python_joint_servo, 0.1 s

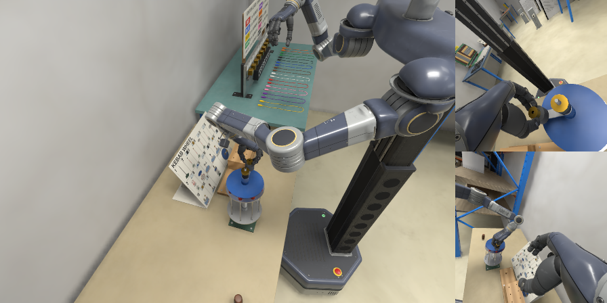R joints 85 67 -34 109 117 -102 -1, 332 -293 1371, 0 42 -91, 79 55 26, 56, tips 15 11 124, 24 82 125, 7 82 126, -10 40 66, -21 39 60. L joints 7 74 -91 50 104 -106 -134, 451 62 1055, 0 1 -100, 100 1 0, 20, tips 14 -29 124, 24 -63 125, 7 -63 126, -10 -43 56, -22 -42 51. Torso joints 780. Base. Camera 474 711 1753, 7 -71 -71, -100 -6 -4
right.servo_j([1.480, 1.173, -0.591, 1.894, 2.034, -1.778, -0.017])
right.gripper.move(0.056)
right.move_thumb(0.015, 0.011, 0.124)
right.move_index(0.024, 0.082, 0.125)
right.move_middle(0.007, 0.082, 0.126)
right.move_ring(-0.010, 0.040, 0.066)
right.move_little(-0.021, 0.039, 0.060)
left.servo_j([0.130, 1.288, -1.590, 0.872, 1.813, -1.844, -2.347])
left.gripper.move(0.020)
left.move_thumb(0.014, -0.029, 0.124)
left.move_index(0.024, -0.063, 0.125)
left.move_middle(0.007, -0.063, 0.126)
left.move_ring(-0.010, -0.043, 0.056)
left.move_little(-0.022, -0.042, 0.051)
torso.move(0.780)
base.move(0.000, 0.000, 0.000)

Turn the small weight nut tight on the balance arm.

right.servo_j([1.480, 1.172, -0.591, 1.899, 2.034, -1.776, -0.015])
right.move_middle(0.007, 0.083, 0.126)
left.servo_j([0.279, 1.245, -1.547, 0.982, 1.867, -1.692, -2.012])
left.gripper.move(0.024)
left.move_thumb(0.014, -0.026, 0.124)
left.move_index(0.024, -0.067, 0.125)
left.move_middle(0.007, -0.067, 0.125)
left.move_ring(-0.011, -0.042, 0.057)
left.move_little(-0.021, -0.041, 0.051)
